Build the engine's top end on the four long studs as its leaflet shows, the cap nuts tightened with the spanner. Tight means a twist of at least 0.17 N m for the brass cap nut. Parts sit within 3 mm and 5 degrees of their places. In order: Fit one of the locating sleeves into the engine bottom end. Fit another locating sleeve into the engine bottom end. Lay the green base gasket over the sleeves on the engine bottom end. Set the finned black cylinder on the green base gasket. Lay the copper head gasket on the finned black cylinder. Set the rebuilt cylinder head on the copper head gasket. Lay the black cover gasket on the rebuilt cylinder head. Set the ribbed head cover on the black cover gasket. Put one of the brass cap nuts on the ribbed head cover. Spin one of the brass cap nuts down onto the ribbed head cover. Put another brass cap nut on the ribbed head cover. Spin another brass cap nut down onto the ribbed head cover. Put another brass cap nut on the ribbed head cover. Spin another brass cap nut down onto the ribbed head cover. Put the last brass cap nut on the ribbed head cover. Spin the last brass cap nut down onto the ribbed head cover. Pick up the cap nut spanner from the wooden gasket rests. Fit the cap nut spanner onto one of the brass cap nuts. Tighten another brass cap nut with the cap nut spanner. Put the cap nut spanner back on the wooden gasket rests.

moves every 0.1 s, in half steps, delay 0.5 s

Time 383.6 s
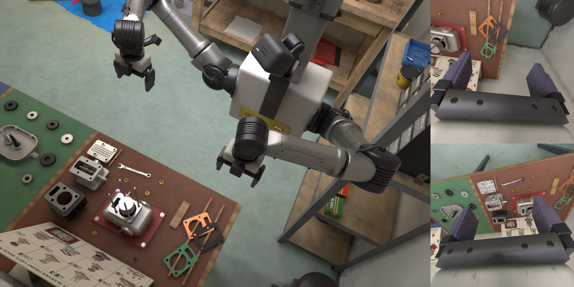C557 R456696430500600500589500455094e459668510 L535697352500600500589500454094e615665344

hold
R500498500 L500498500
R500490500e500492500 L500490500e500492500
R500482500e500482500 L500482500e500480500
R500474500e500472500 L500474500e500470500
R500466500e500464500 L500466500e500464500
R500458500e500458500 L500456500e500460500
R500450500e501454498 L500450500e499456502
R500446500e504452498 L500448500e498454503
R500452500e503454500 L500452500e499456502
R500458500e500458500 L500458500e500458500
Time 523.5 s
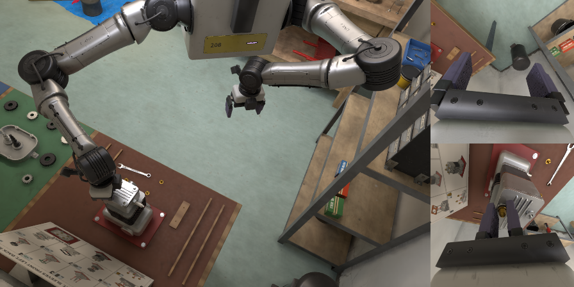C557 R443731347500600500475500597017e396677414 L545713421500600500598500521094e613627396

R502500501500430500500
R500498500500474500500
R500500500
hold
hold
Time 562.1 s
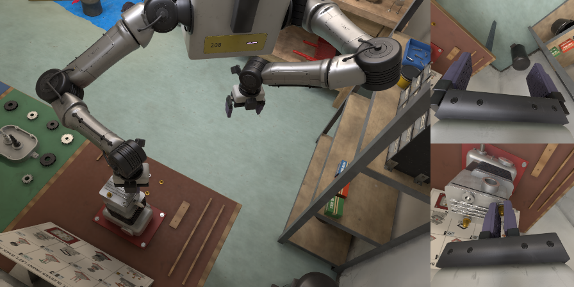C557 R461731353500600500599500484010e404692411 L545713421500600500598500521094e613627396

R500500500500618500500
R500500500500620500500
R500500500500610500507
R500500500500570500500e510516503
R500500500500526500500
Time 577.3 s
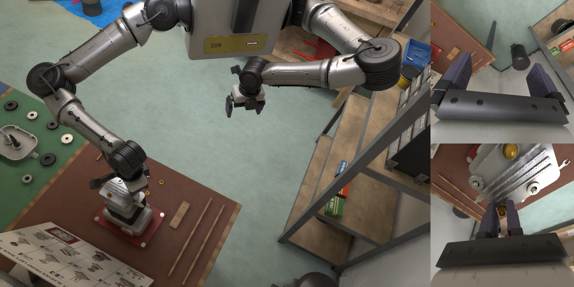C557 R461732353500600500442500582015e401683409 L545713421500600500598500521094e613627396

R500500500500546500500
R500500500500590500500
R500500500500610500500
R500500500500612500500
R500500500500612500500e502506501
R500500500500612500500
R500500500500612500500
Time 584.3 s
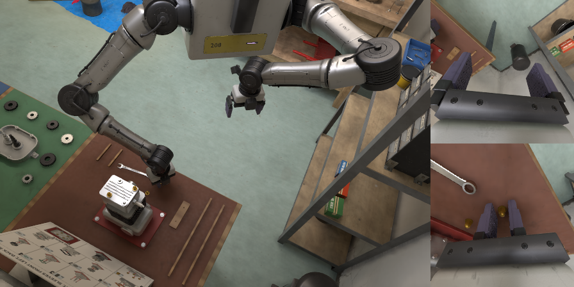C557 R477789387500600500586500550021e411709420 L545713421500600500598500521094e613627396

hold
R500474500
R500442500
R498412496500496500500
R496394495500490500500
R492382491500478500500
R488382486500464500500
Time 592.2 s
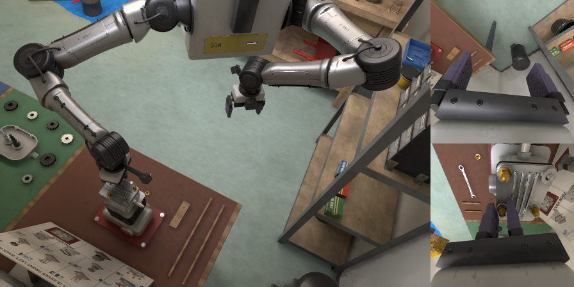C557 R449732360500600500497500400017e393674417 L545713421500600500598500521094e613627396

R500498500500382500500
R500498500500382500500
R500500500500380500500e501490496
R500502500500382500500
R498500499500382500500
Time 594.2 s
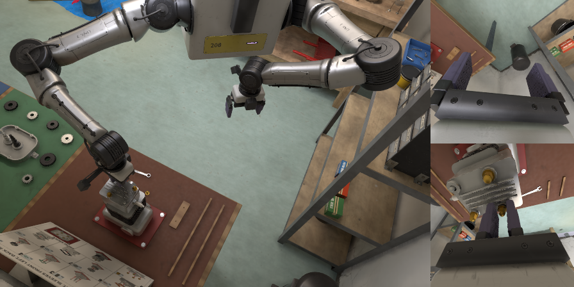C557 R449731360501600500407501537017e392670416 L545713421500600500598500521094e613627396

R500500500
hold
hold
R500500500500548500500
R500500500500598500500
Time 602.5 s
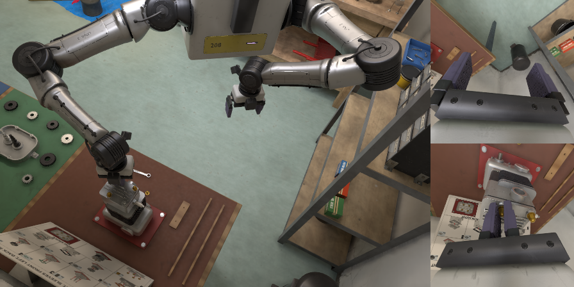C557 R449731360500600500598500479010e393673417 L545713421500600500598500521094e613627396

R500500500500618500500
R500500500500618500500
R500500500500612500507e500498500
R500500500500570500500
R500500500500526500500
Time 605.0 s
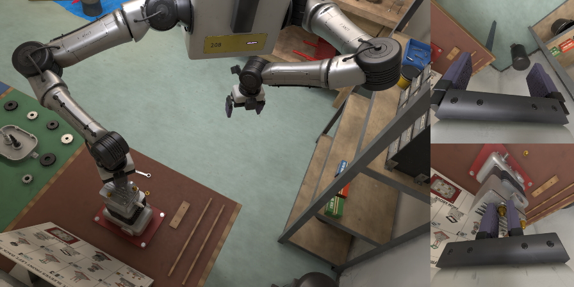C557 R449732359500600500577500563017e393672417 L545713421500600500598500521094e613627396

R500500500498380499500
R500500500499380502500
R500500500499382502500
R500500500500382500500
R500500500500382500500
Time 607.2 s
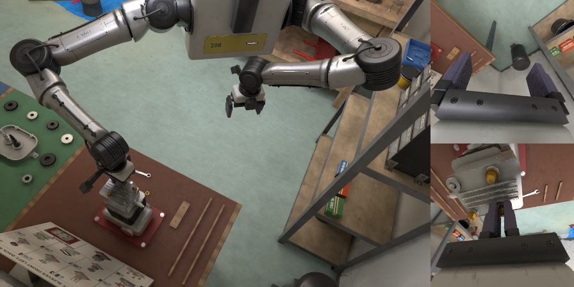C557 R449732359500600500426500567009e392670416 L545713421500600500598500521094e613627396

R500500500500618500500e501500498
R500500500500618500500
R500500500501618498500
R500500500500620500500
R500500500500618500500
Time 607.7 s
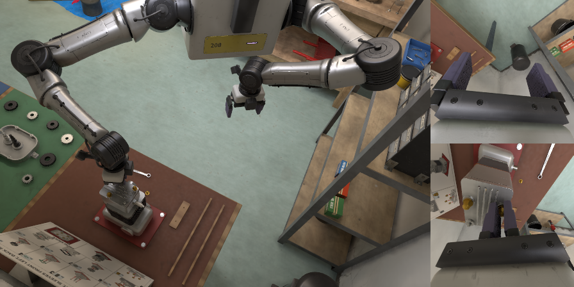C557 R449732360500600500526500597009e392672417 L545713421500600500598500521094e613627396

R500500500500618500500
R500500500500620500500
R500500500500620500500
R500500500500618500500e500500500
R500500500500618500500
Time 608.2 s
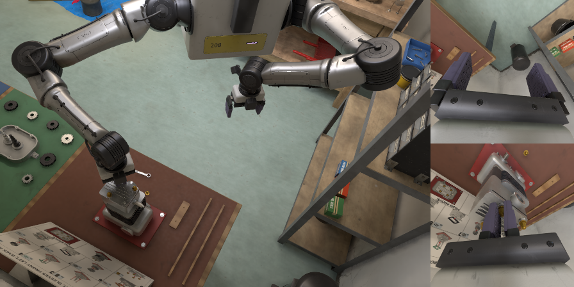C557 R449732360500600500597500522010e393672417 L545713421500600500598500521094e613627396

R500500500500618500500
R500500500500618500500
R500500500500618500500
R500500500500618500500
R500500500500610500507
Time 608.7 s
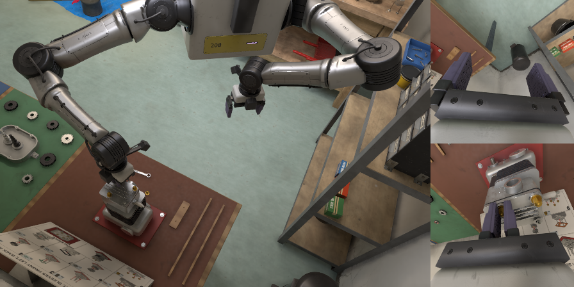C557 R449732360500600500564500424009e393673417 L545713421500600500598500521094e613627396

R500500500500570500500e498494499
R500500500500526500500
hold
R500500500500500500500
hold
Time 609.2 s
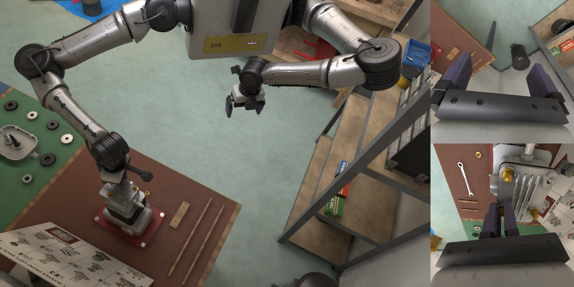C557 R449732359500600500464500407009e393675418 L545713421500600500598500521094e613627396

R500500500500492500500
R500500500500454500500
R500500500500412500500
R500500500500390500500
R500500500500386500500
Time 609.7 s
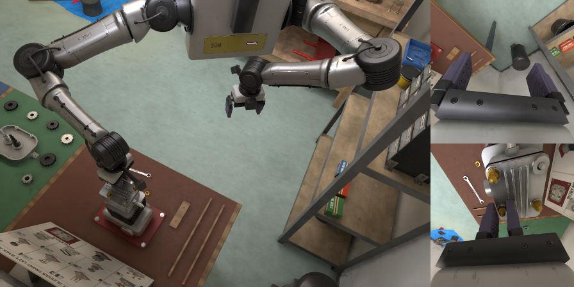C557 R449732359500600500454500411016e393674417 L545713421500600500598500521094e613627396

R500500500500386500500
R500500500500386500500
R500500500500386500500
R500500500500388500500
R500500500500386500500
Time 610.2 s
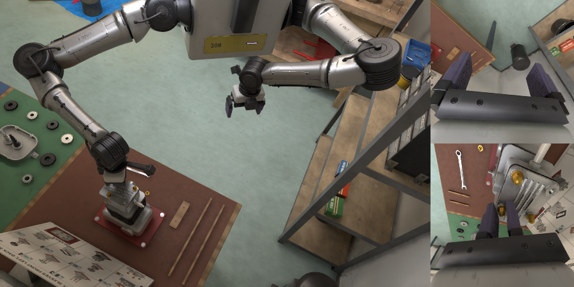C557 R449732359500600500526500404016e393674417 L545713421500600500598500521094e613627396

R500500500500386500500
R500500500500386500500
R500500500500386500500
R500500500500386500500
R500500500500386500500
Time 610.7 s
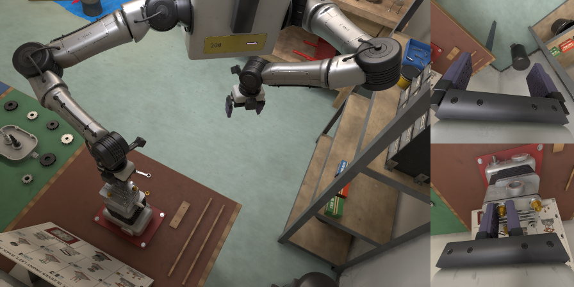C557 R449732359500600500597500474016e393673417 L545713421500600500598500521094e613627396

R498500499500386500500e500490497
R498500499500386500500
R500500500500386500500
R502500501500386500500
R502500501500386500500
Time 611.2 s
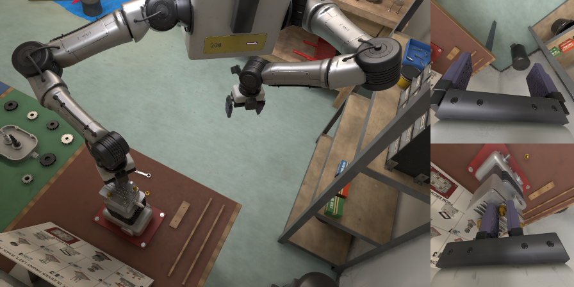C557 R449732359500600500571500571016e393672417 L545713421500600500598500521094e613627396

R500500500500394500492
R500500500500434500500
R500500500498476499500
hold
R500500500500500500500
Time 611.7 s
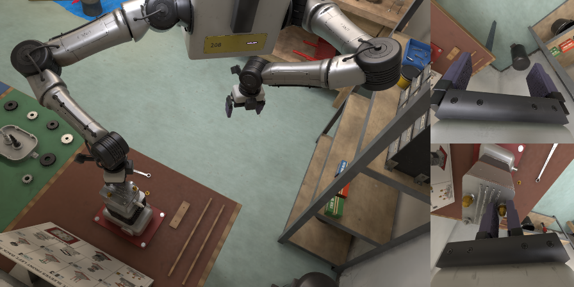C557 R449732359500600500474500596016e393671416 L545713421500600500598500521094e613627396

hold
hold
R500500500500546500500
R500500500500590500500
R500500500500610500500
R500500500500610500500
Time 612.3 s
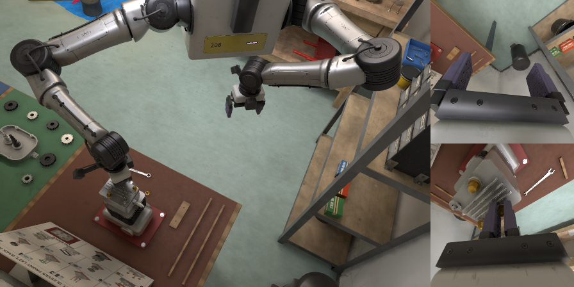C557 R449732360501600500446500584010e392670417 L545713421500600500598500521094e613627396

R500500500500610500500
R500500500500610500500e501500498
R500500500500612500500
R500500500501610498500
R500500500501610498500
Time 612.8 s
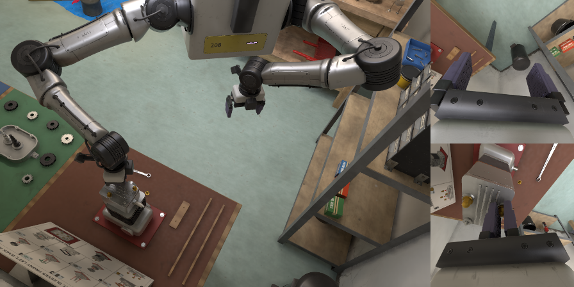C557 R449732359500600499516500599009e392671417 L545713421500600500598500521094e613627396

R500500500500610500500
R500500500500610500500
R500500500500610500500
R500500500501610498500e501500498
R500500500501612498500
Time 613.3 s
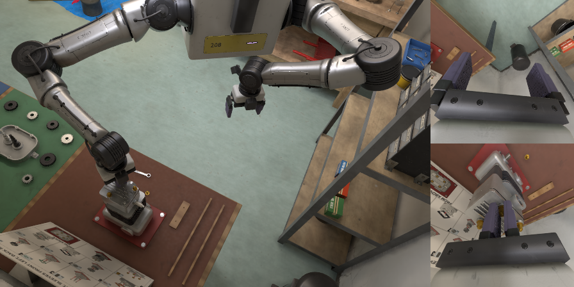C557 R449732359500600500592500538010e393672417 L545713421500600500598500521094e613627396

R500500500500610500500
R500500500500610500500
R500500500500610500500
R500500500500610500500
R500500500500612500500
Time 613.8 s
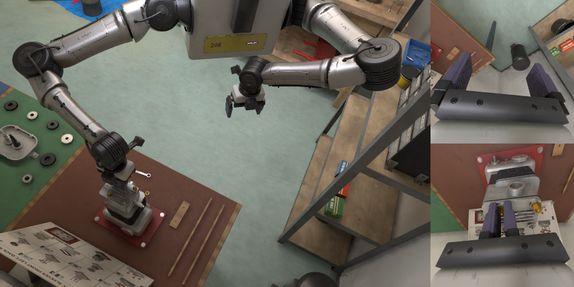C557 R449732359500600500581500442010e393673417 L545713421500600500598500521094e613627396

R500500500500604500500e500500500
R501500498500566500500
hold
R500500500500504500500
hold
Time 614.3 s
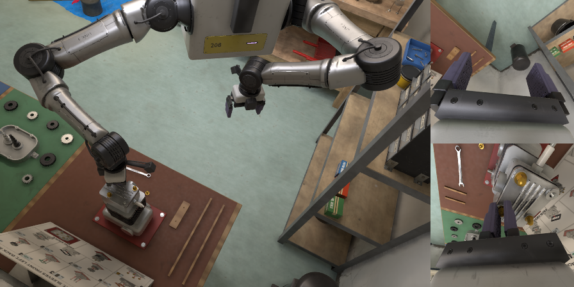C557 R449732359500600500493500400010e393675418 L545713421500600500598500521094e613627396

hold
R500500500500500500507
hold
hold
hold
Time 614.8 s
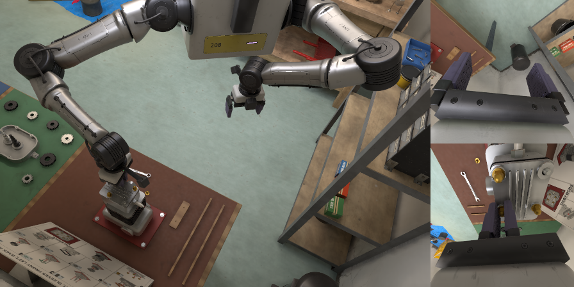C557 R449732359500600500464500407010e393674418 L545713421500600500598500521094e613627396

R500496500
R500470500500498500500
R502444501500492500504
R510450510500466500500
R522472521500436500500
R528500529500416500500
R530518530500408500500
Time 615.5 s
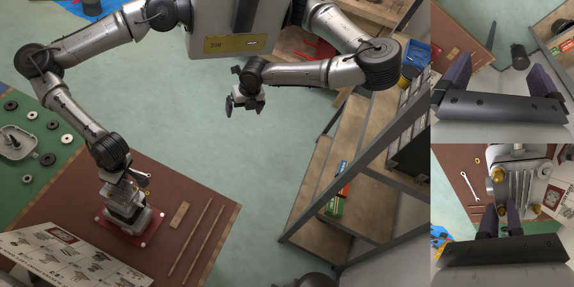C557 R449731360500600500464500407017e393674418 L545713421500600500598500521094e613627396

R530528530500406500500
R530530530500406500500
R530536530500406500500
R530548530501408498500
R527576528500416500500
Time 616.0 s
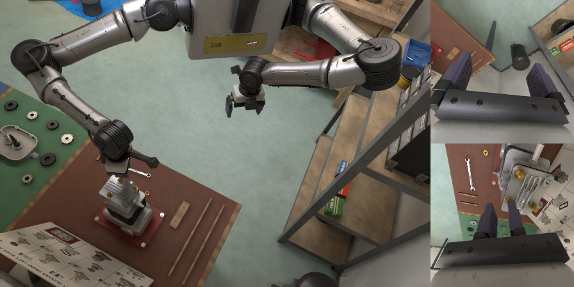C557 R454724364500600500513500401021e392672418 L545713421500600500598500521094e613627396

R523604522500430500500e518540493
R518620516500452500500
R510624507500472500500
R504628505500488500500
R500624503
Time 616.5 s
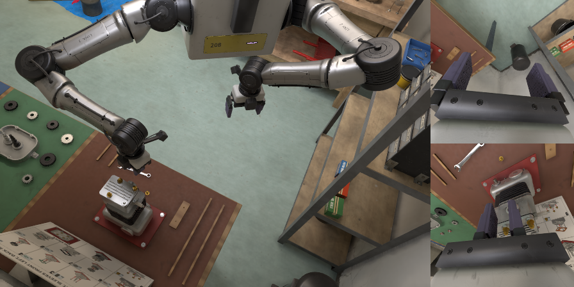C557 R462734372500600500584500445021e395678417 L545713421500600500598500521094e613627396

R500600500
R498570499
R498536499
hold
hold
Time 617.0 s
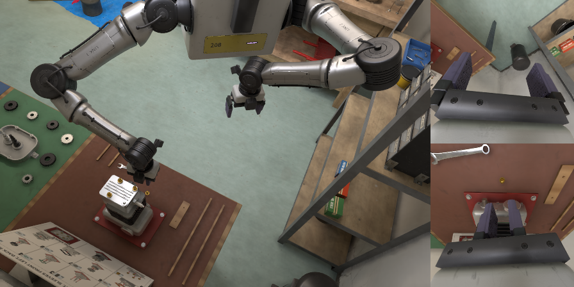C557 R465767375500600500597500475021e402693416 L545713421500600500598500521094e612627396

hold
R500516500
R501534498
R502538501
R500530500
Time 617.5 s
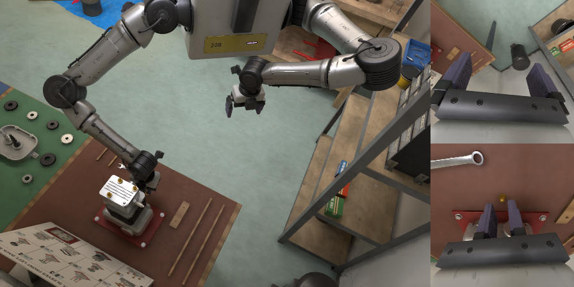C557 R465780375500600500597500474021e404698417 L545713421500600500598500521094e612627396

R498526499
R500522500
R502512501
hold
R498500499
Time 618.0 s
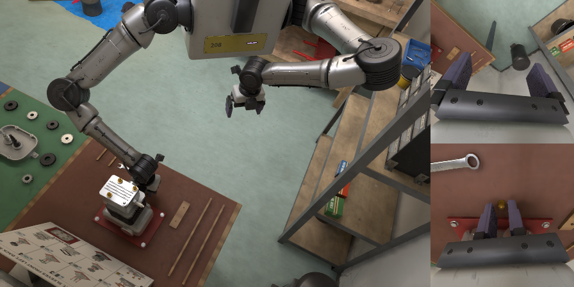C557 R465787375500600500597500474021e407701417 L545713421500600500598500521094e613627396

R500500500500500500478
R500500500
hold
hold
hold
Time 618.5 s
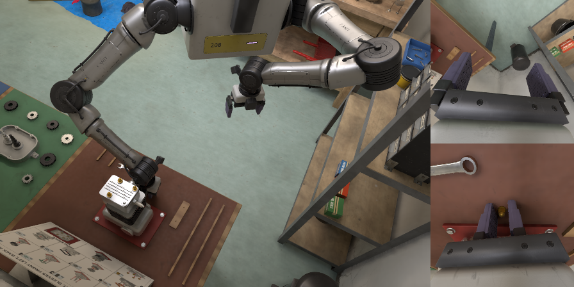C557 R465790375500600500597500474021e408703417 L545713421500600500598500521094e613627396

hold
hold
hold
R500472500e489482494
R500442500e478466493
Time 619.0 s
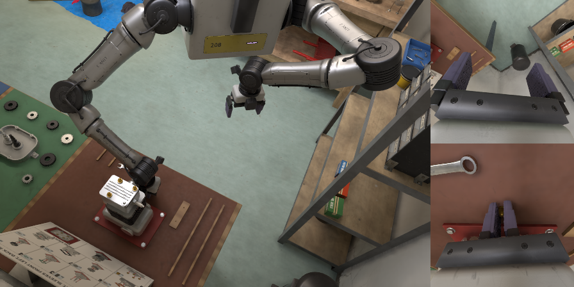C557 R465790375500600500597500474009e408703417 L545713421500600500598500521094e613627396

R498412499
R500392500
R500380500
R498378499500498500500
R498378499500494500500
R498378496502486501500
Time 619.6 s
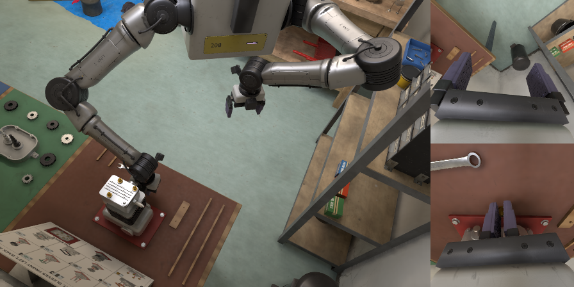C557 R465779375500600500597500474009e404697416 L545713421500600500598500521094e613627396

R498380489502470501500
R496388482501450498500
R494416475501430498500
R492446471500418500500
R493472470500412500500
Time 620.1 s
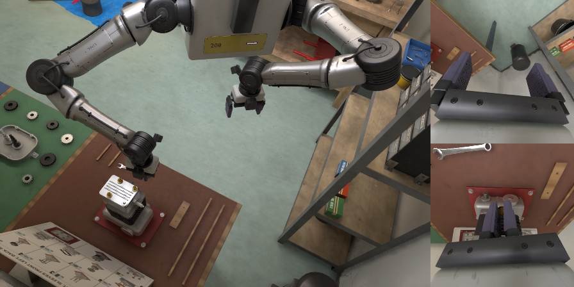C557 R465746374500600499598500479009e396682416 L545713421499600500598500521094e613627396

R493486470500410500500e505488486
R493494470500410500500
R491494468499410502500
R492494471499410502500
R492492471500410500500
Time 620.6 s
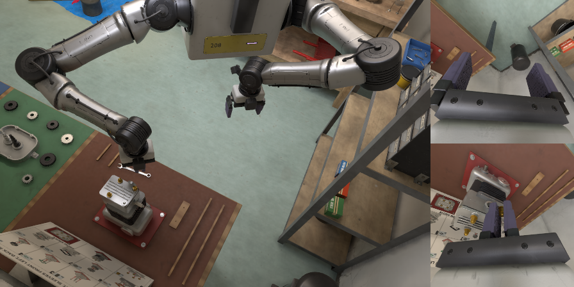C557 R463727368501600500591500541009e395674414 L545713421500600500598500521094e613627396

R490492470500412500500
R491492468498412499500
R493494470498410499500
R492494471499410502500
R492494471499410502500
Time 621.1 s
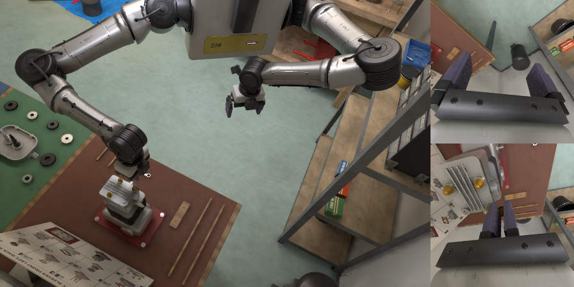C557 R461725360500600500531500595009e396673411 L545713421500600500598500521094e613627396

R493492470500410500500
R491492468500410500500
R490492470498410499500
R492494471498410499500e507490488
R492498471499412502500
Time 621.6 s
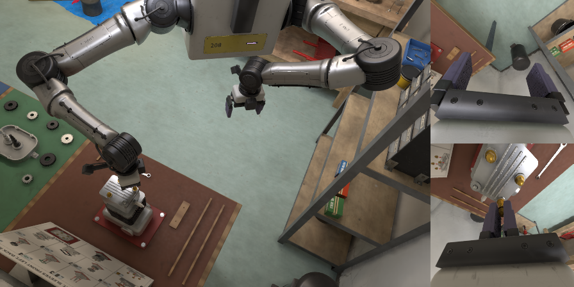C557 R458723352500600500452500588009e398673408 L545713421500600500598500521094e613627396

R493512472499422502500
R496532479500438500500
R497542490500464500500
R498540496500486500500
R498524499
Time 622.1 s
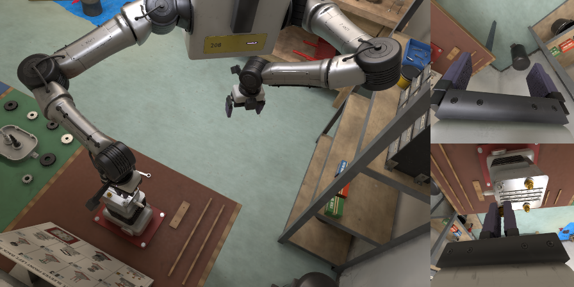C557 R456721344500600500403500524009e400672404 L545713421500600500598500521094e613627396

hold
hold
R499502502497500500500
R500506503
R500508503
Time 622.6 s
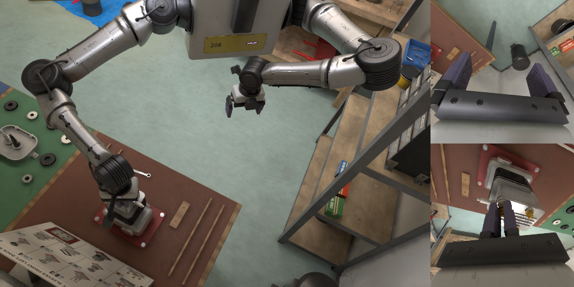C557 R455730341500600501400500494009e402675403 L545713421500600500598500521094e612627396

R500508500
hold
R500504500500508500500
R500504500500548500500
R500504500501594498500
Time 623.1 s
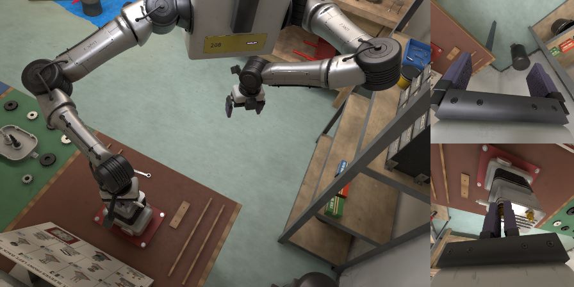C557 R455731342500600499400500494009e402675403 L545713421500600500598500521094e613627396

R500504500501616498500
R500504500500622500500
R500504500500622500500
R499504502501622498500e500502500
R499504502501622498500
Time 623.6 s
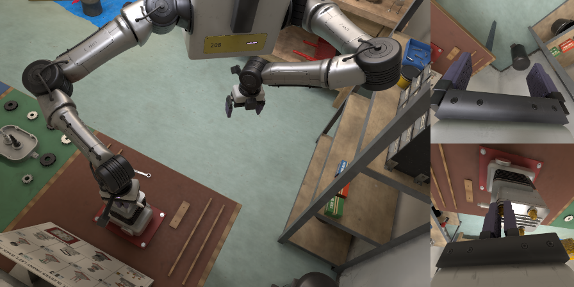C557 R455731342500600499404500528009e402676404 L545713421500600500598500521094e613627396

R499504502500622500500
R499504502502622501500
R499504502503622500500
R499504502501622498500
R499504502500622500500
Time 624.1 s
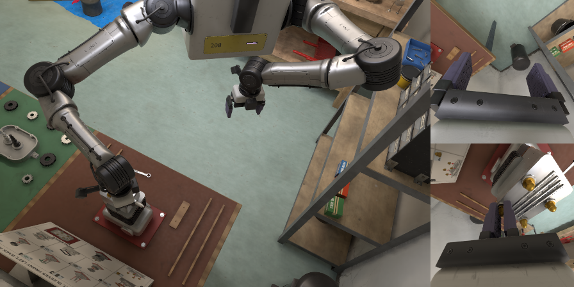C557 R455731341500600499482501598009e402677404 L545713420500600500598500521094e613627396

R499504502500622500500
R499504502501622498500
R499504502503624500500e502506501
R499504502503622500500
R499504502500622500500
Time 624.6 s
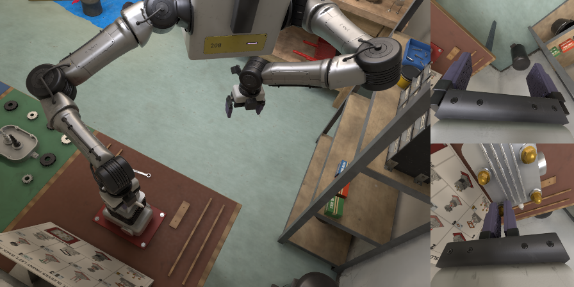C557 R455731341500600500580500560009e403680404 L545713420500600500598500521094e613627396

R499504502500622500500
R499504502500622500500
R500504503501622498500
R500504503501622498500
R500504503500622500500e503510502
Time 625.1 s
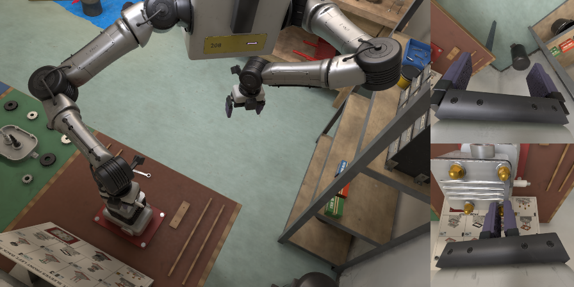C557 R455731341500600500589499455009e404683405 L545713420500600500598500521094e613627396

R499504502500622500500
R500504500501614498500
R500504500500574500500
hold
R500504500500506500500
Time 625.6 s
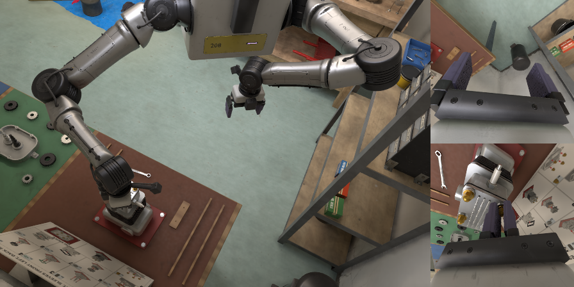C557 R455731341501600499499499400009e404686406 L545713420500600500598500521094e613627396

hold
hold
R500504500500500500510
R500504500500500500508
hold
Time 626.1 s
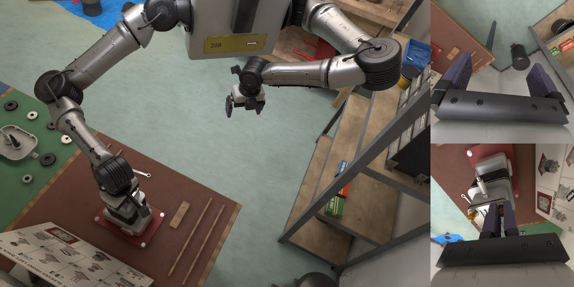C557 R455731341501600499447500415009e405688407 L545713421500600500598500521094e613627396

hold
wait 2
R500500500500492500500
R500498500500452500500
R500498500500408500500
R500498500500386500500
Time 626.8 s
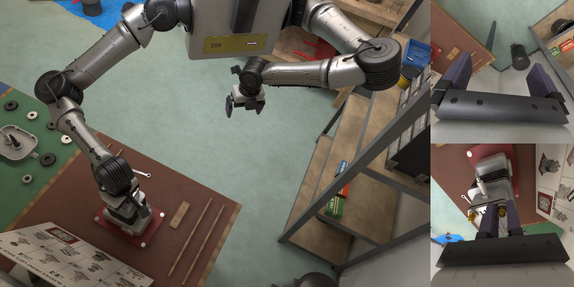C557 R455732341501600499447500415017e405688407 L545713421500600500598500521094e613627396

R500498500500382500500
R501498498500380500500e496482495
R501496498500380500500
R500498500499382502500
R500500500500382500500
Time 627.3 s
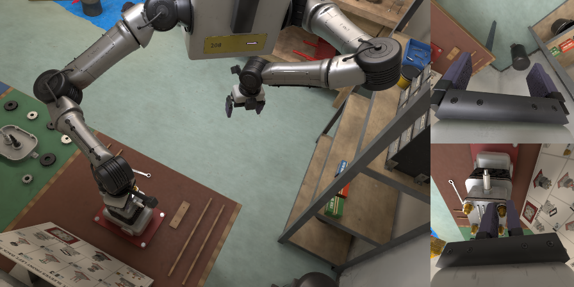C557 R455732341501600500500500400017e405686406 L545713421500600500598500521094e613627396

R500500500500382500500
R500498500500380500500
R500500500500382500500
R500502500500382500500
R500500500500382500500
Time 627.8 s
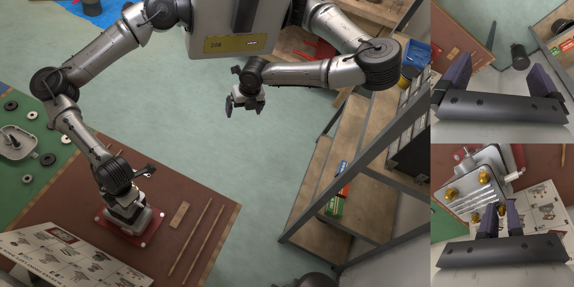C557 R455731341500600500589500454017e404683405 L545713421500600500598500521094e612627396

R500500500500380500500e495484496
R500500500500382500500
R500498500498382499500
R500498500498382499500
R500500500499382502500
